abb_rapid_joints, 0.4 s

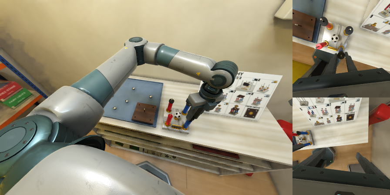R joints 118 59 -93 106 -70 106 -131, 527 -373 355, 0 0 -100, 0 -100 0, 128. L joints 92 10 -88 113 -88 92 -35, 459 -54 163, 0 0 -100, 67 -75 0, 30. Torso joints 683. Head 28 49. Camera 125 34 606, 58 31 -75, 47 -88 0
T_ROB_R: MoveAbsJ [118.3,59.4,-93.4,105.8,-70.2,105.9,-131.2], vmax, fine, tool0;
T_ROB_R: g_MoveTo 128.0;
T_ROB_L: MoveAbsJ [91.6,10.1,-87.7,112.8,-87.7,91.8,-35.4], vmax, fine, tool0;
T_ROB_L: g_MoveTo 30.3;
Set_torso [683.2];
Set_head [27.8,48.7];

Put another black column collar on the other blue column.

T_ROB_L: MoveAbsJ [90.7,10.2,-88.4,113.0,-88.9,91.3,-35.4], vmax, fine, tool0;
T_ROB_L: g_MoveTo 0.0;
